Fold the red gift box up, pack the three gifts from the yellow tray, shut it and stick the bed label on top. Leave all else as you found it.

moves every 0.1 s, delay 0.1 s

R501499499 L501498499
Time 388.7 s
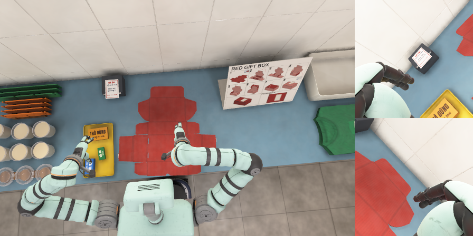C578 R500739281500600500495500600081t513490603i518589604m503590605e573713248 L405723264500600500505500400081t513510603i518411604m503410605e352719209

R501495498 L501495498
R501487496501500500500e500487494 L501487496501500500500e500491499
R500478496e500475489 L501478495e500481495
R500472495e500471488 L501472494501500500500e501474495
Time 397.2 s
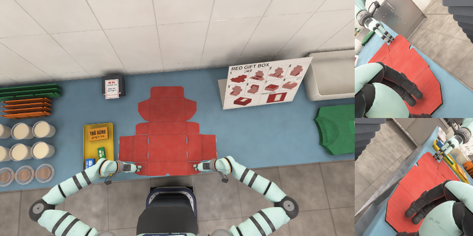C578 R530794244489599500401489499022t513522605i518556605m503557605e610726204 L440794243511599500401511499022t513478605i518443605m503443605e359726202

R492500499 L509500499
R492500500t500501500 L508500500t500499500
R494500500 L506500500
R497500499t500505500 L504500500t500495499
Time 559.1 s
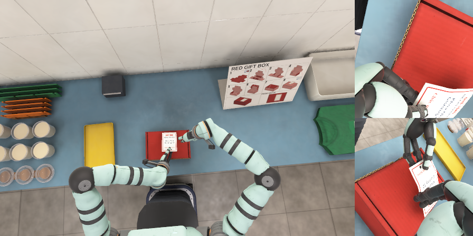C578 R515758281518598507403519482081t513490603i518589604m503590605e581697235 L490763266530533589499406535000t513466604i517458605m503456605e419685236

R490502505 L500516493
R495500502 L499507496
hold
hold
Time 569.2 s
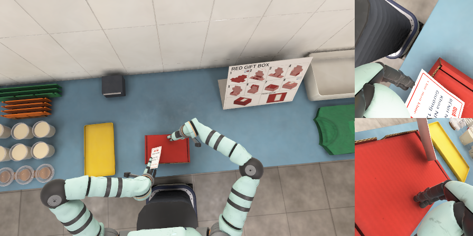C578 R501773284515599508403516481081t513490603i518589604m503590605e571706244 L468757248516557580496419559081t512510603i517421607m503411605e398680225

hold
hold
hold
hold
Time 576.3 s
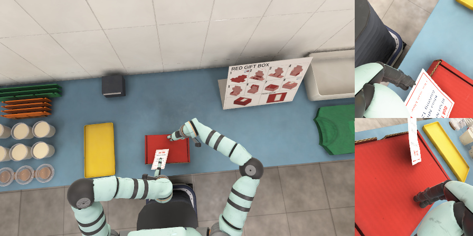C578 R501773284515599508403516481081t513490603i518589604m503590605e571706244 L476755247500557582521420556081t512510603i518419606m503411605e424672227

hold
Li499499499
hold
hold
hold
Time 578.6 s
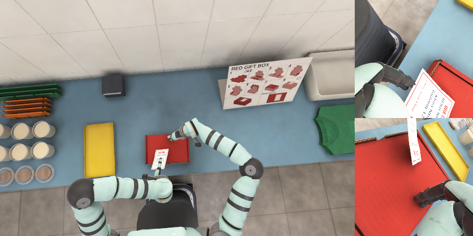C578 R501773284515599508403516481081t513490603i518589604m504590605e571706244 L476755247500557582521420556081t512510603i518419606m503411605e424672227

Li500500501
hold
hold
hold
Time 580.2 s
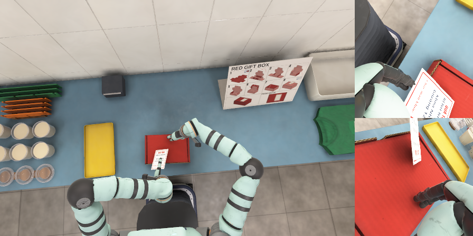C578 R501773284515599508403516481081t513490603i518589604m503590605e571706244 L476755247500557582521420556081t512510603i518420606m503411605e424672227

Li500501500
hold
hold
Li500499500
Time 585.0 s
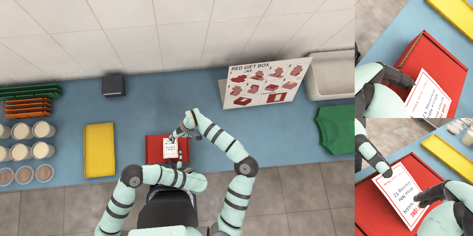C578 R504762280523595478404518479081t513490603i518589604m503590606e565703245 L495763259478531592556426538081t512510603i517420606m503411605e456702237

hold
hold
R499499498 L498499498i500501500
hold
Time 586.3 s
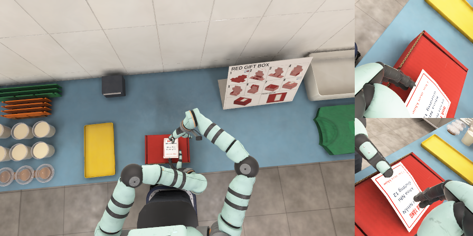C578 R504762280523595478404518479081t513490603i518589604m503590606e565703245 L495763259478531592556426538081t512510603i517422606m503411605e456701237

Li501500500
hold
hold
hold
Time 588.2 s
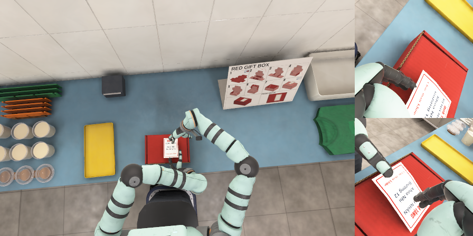C578 R504762280523595478404518479081t513490603i518589604m503590606e565703245 L495763259478531592556426538081t512510603i517423607m503411605e456701237

hold
Li501498500
Li501500500
hold
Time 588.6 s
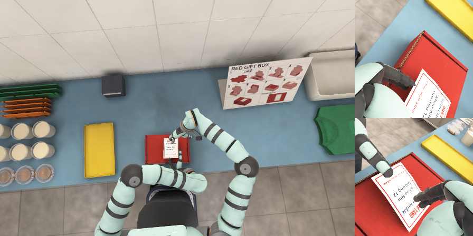C578 R504762280523595478404518479081t513490603i518589604m503590606e565703245 L495763259478531592556426538081t512510603i518420606m503411605e456701237

hold
hold
Li499500500
hold
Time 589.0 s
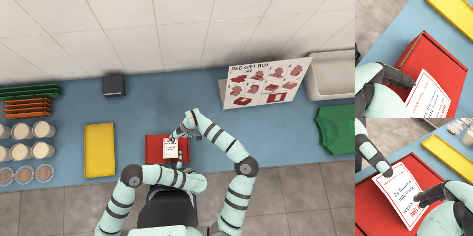C578 R504762280523595478404518479081t513490603i518589604m503590606e565703245 L495763259478531592556426538081t512510603i518421606m503411605e456701237

hold
Li500501501
hold
Li500501500
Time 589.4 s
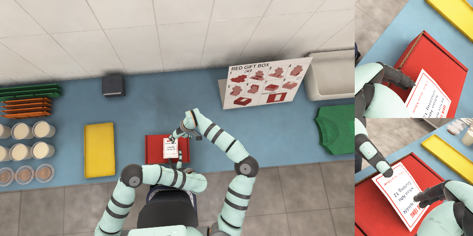C578 R504762280523595478404518479081t513490603i518589604m503590606e565703245 L495763259478531592556426538081t512510603i517421606m503411605e456701237

hold
Li500499499
Li500498500
Li500499500
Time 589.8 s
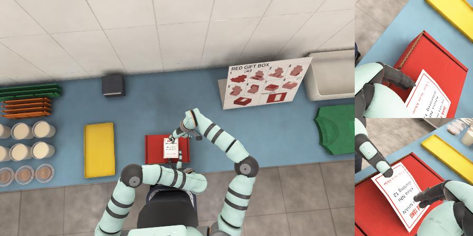C578 R504762280523595478404518479081t513490603i518589604m503590606e565703245 L495763259478531592556426538081t512510603i517422606m503411605e456701237

hold
Li500499500
Li500499500
hold
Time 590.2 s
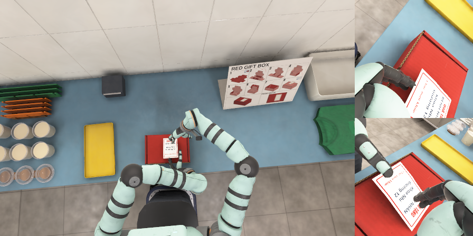C578 R504762280523595478404518479081t513490603i518589604m503590606e565703245 L495763259478531592556426538081t512510603i517420606m503411605e456701237

hold
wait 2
Li500499500
hold
hold
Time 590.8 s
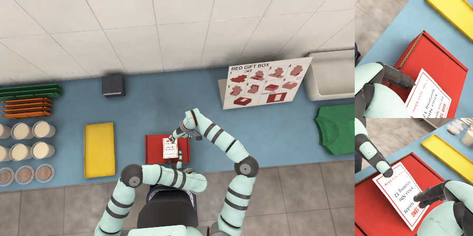C578 R504762280523595478404518479081t513490603i518589604m503590606e565703245 L495763259478531592556426538081t512510603i517420606m503411605e456701237

hold
hold
Li501499499
hold
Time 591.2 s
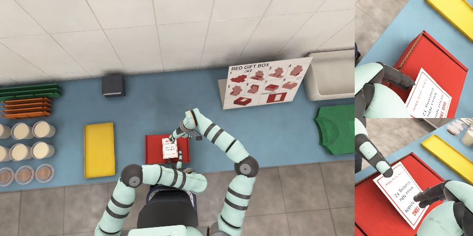C578 R504762280523595478404518479081t513490603i518589604m503590606e565703245 L495763259478531592556426538081t512510603i517419606m503411605e456701237

R496505498
R493515498501498500500 Li500499500
R493518498 Li500501501
R495517499500499500500 Li499502501
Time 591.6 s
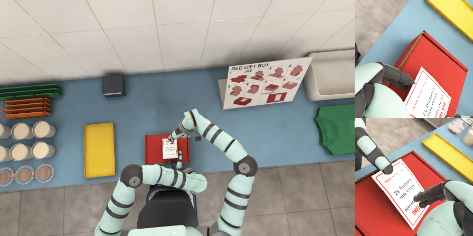C578 R503766279523595478404518478081t513490603i518589604m503590606e564705246 L495763259478531592556426538081t512510603i518418605m503411605e456701237

R497515499
R499514499
R499503498
R500493498
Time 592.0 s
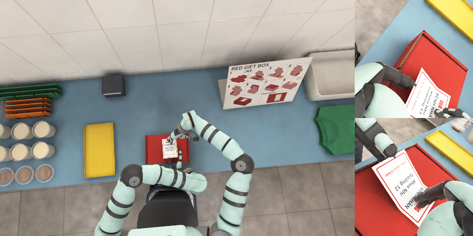C578 R501772280522595478404517477081t513490603i518589604m505589605e563709247 L495763259478531592556426538081t512510603i517420606m503411605e456701237

R491492501m498501500 L499499499
R478496503m499500500 Li500499499
R479504502
R491510499
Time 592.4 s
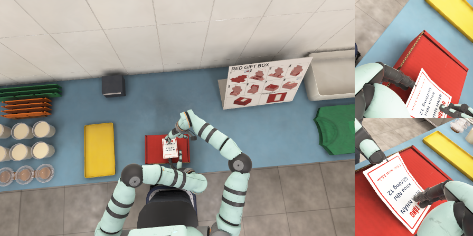C578 R497771281523595478404518477081t513490603i518589604m503590605e559709248 L495763259478531592556426538081t512510603i517420606m503411605e456702237

R499503498m500501500
R502494499e497495499 Li501500500
R518492500m498503501 Li501502501
R541496501m499501500 Li501501501
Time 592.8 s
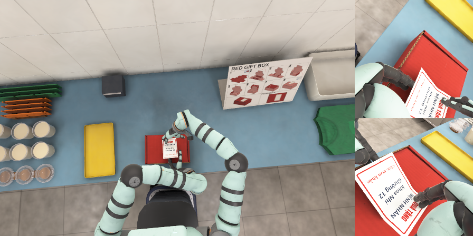C578 R495772281522595478404517477081t513490603i518589604m504589605e557709249 L495763259478531592556426538081t512510603i517419605m503411605e456702237

R537504500 Li500502501
R517511499
R503503499m500499500
R499493498 L498500500
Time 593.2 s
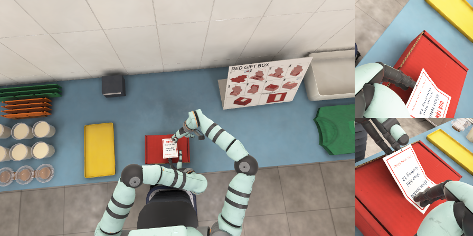C578 R508772281522595479404517478081t513490603i518589604m504592604e566708246 L495763259478531592556426538081t512510603i518421607m503411605e456701237

R492487488 L498501501i500499499
R483486474 L499501500i500498499
R484494474 L499500499
R490503484 L499500499
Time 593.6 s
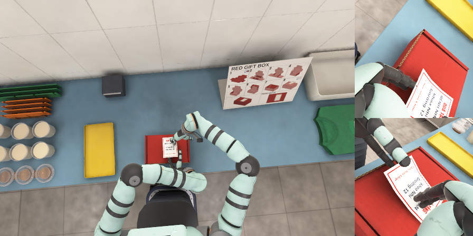C578 R504769276523595479404518477081t513490603i518589604m503589605e567705245 L495764260478531592555426538081t512510603i518421606m503411605e456702237

R495512493 L499501500
R498516497 Li500501500
R499511499
R500508498 Li500502501
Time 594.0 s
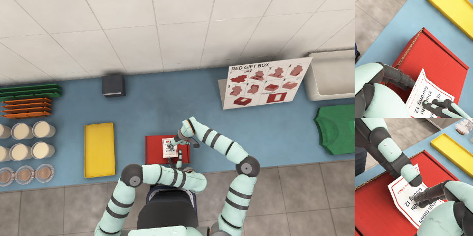C578 R502772272522595479404518477081t513490603i518589604m505588604e568706245 L495764260478531592556426538081t512510603i517419606m503411605e456703238

Rm498502501 Li500503501
Rm497503502 Li501503501
Rm497504502
R501506499
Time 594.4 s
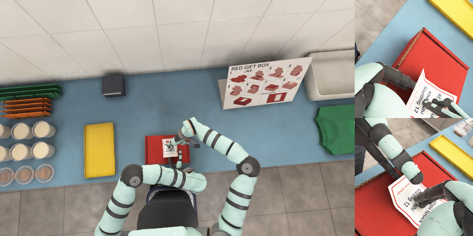C578 R501773272520596479404516478081t513490603i518589604m505587604e568707245 L495764260478531592555426538081t512510603i517420606m503411605e456703238

Rm497505502
Rm496505501 Li500501500
Rm496506501
L499498500
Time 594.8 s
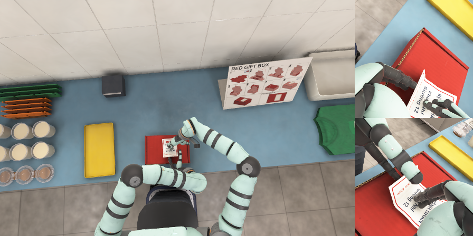C578 R501773272520596479404515478081t513490603i518589604m505587605e568707245 L495764260478531592556426538081t512510603i518420606m503411605e456703238

Rm496507501 Li500501500
Rm495507501 Li500494499
Li500491498
Rm495508500 Li500491498
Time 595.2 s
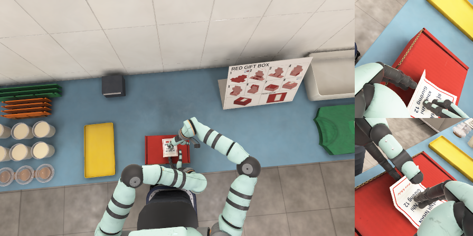C578 R501772272520596479404515478081t513490603i518589604m504588606e568707245 L495764260478531592556426538081t512510603i518420606m503411605e456703238

Rm495508499
Rm495509499
hold
Rm495509499
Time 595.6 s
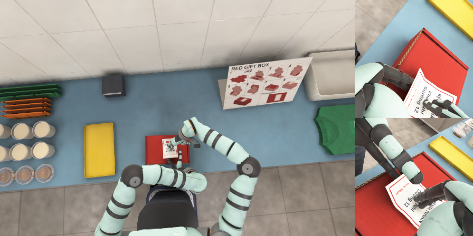C578 R502772272520596479404515478081t513490603i518589604m504588606e568707245 L495764260478531592556426538081t512510603i518411604m503411605e456703238

hold
Rm494510499
hold
Rm494510498
hold
Rm494511498
L499499497
L499499494
L499498493
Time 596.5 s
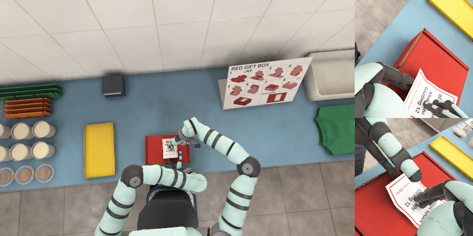C578 R502773272520596479404515477081t513490603i518589604m504589605e568707245 L495764259478531592556426538081t512510603i518411604m503411605e456703238

Rm494511499 L499497492
Rm494512499 L499496490
L499495487e501502500
Rm494512498 L499494485e501505501
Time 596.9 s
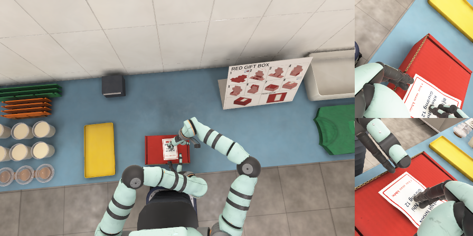C578 R502772272520596479404515477081t513490603i518589604m504589605e568707245 L495763254478531592556426538081t512510603i518411604m503411605e457702237

Rm494512498 L499494485e502503500
L499496490e501501500
Rm494513498
Rm494513497
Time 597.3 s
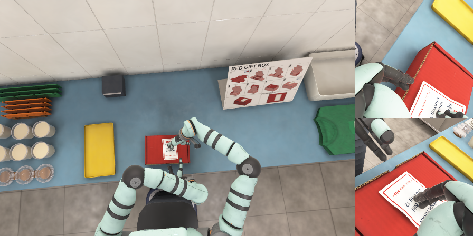C578 R502772272520596479404515477081t513490603i518589604m503589606e568707245 L495761249478531592556426538081t512510603i518411604m503411605e457703237

hold
hold
Rm494513497
hold
Rm494514498 L498500501
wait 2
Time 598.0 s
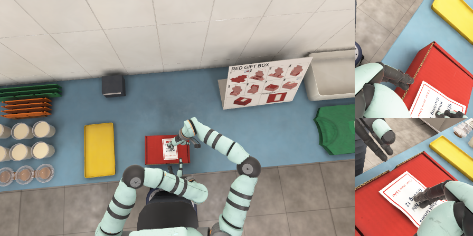C578 R502773272520596479404515477081t513490603i518589604m503589605e568707245 L495761249478531592556426538081t512510603i518411604m503411605e457703237

Rm494514497
hold
hold
hold
hold
Rm494514497
hold
Rm494515497
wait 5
Rm494515496
hold
hold
hold
hold
Rm495512498
hold
Rm495511498
hold
Rm495510498 L498499500
L483490497497500492500e475491507
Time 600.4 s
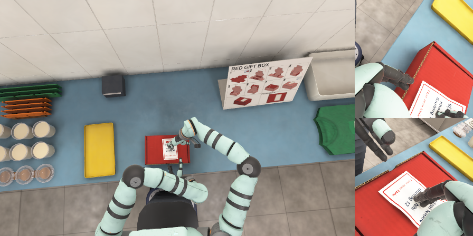C578 R502773272520596479404515478081t513490603i518589604m503592605e568707245 L495761249478531592556426538081t512510603i518411604m503411605e457703237

Rm495509499 L462477492492501481500e435482515
R497500499 L448478493491501477500e415491515
R497491499m496507499 L444487498492500479500
R498489494507498498500m498504499 L443493502492500482500
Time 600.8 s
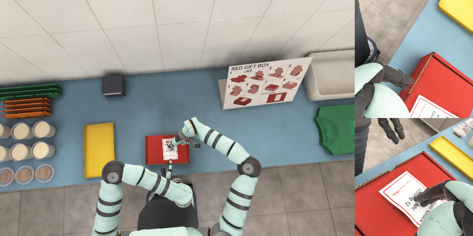C578 R502772272520596479404515477081t513490603i518589604m501596605e568707245 L482755247488543589539419544081t512510603i518411604m503411605e434698242

R500494485516496501500m503493501 L443496503493501483500
R501498481519497503500m504491502 L443497502493501483500
R501502484517499503500m504492501 L442498502493500483500e407529454
R500508491511500502500 L442500504493500484500e416528440
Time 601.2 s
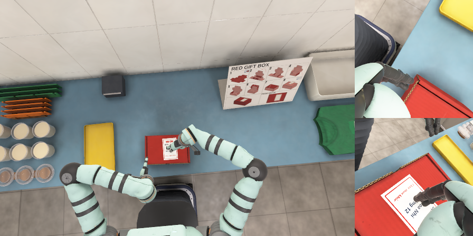C578 R501770268520598498404519477081t513490603i518589604m501594605e574701241 L457754249504555583516417554081t512510603i518411604m503411605e392707236

R500513497m501498500 L442500506494500484500e430518427
R500505500 L459500505496500489500e457505443
R502491500 L484499501
R512489506
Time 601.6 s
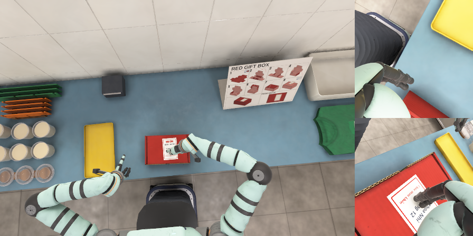C578 R501773266518598508404519479081t513490603i518589604m504589605e577701239 L435754250518560578498421561081t512510603i518411604m503411605e362714208

R524496514
R520506512
R508513504 L500499499
R501504500
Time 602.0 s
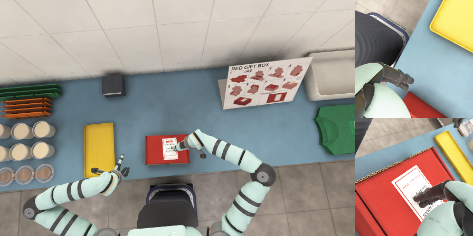C578 R508772271518598507404519479081t513490603i518589604m504590605e580702238 L435754251518560578498421561081t512510603i518411604m503411605e361714207

R501491498
R502489485
R503496467e510491490
R503506469e508495493
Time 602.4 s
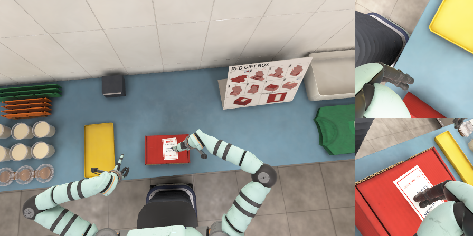C578 R508771268518598508404519479081t513490603i518589604m504590605e582701236 L434754251517560578498421561081t512510603i518411604m503411605e361714207

R502512485
R500505497
R500492500
R491490499
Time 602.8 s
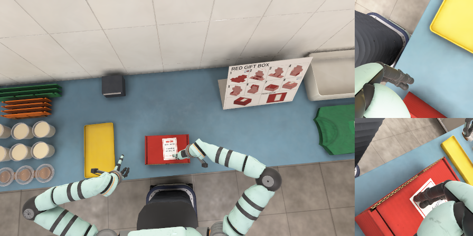C578 R509773260518598508404519479081t513490603i518589604m503589605e584700234 L434754250517560578498421561081t512510603i518411604m503411605e361714207

R478496496
R479505496
R491511498
R499503499
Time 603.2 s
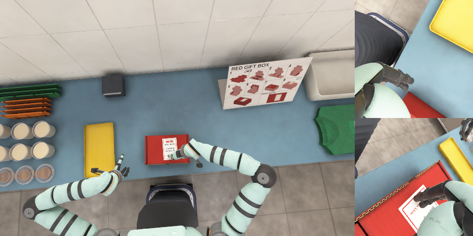C578 R502773260519598507404520479081t513490603i518589604m504590605e579699237 L434754251517560578498421561081t512510603i518411604m503411605e361714207

R502492499
R492490499
R478496498
R479505497
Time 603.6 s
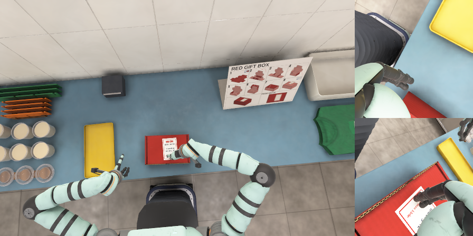C578 R500771260518598507404519479081t513490603i518589604m504590605e577698238 L435754251517560578498421561081t512510603i518411604m503411605e361714207

R491511498
R500503499
R503492500
R501490514
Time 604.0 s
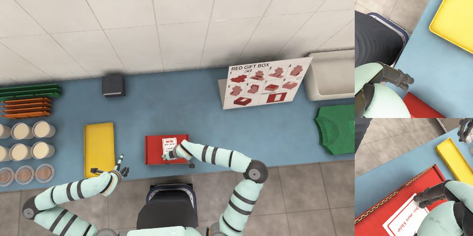C578 R494773259518598508404519479081t513490603i518589604m503589605e573699241 L434754251517560578498421561081t512510603i518411604m503411605e361714207

R498496531
R497505528
R499511512
R501503501
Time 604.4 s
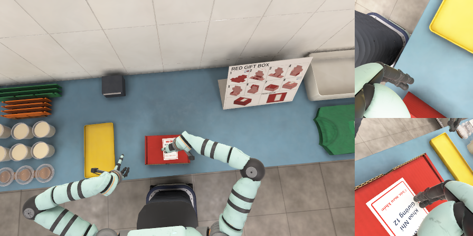C578 R494772269518598507404519479081t513490603i518589604m504590605e570702243 L434754251517560578498421561081t512510603i518411604m503411605e361714207

R502492499
R500491515
R497497535
R497505531
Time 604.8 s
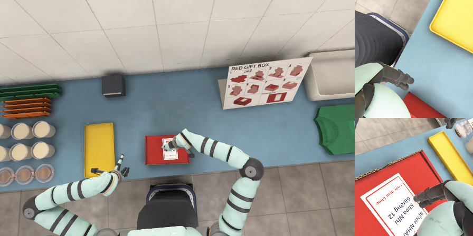C578 R494771273518598507404519479081t513490603i518589604m504590605e569702243 L434754251517560578498421561081t512510603i518411604m503411605e361714207

R499511513
R501501501
R503489499m498501501
R517476497501501499500
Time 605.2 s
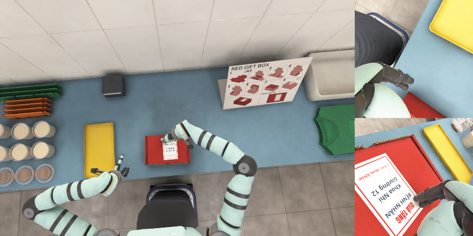C578 R493773281517598507404518479081t513490603i518589604m504590605e565706246 L434754250517560578498421561081t512510603i518411604m503411605e361714207

R537467493500503500500
R549467488500503500500e539481475
R553470486e537483473
R553472485
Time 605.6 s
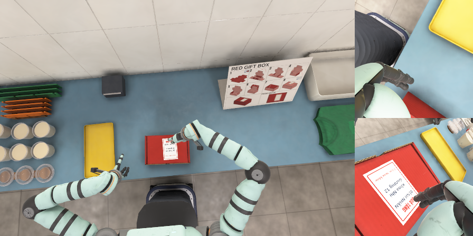C578 R506761279518598508403519482081t513490603i518589604m503590605e577698238 L434754251518560578497421561081t512510603i518411604m503411605e361713207

R553474486499501499500
R554474486
R553475485
R537482488
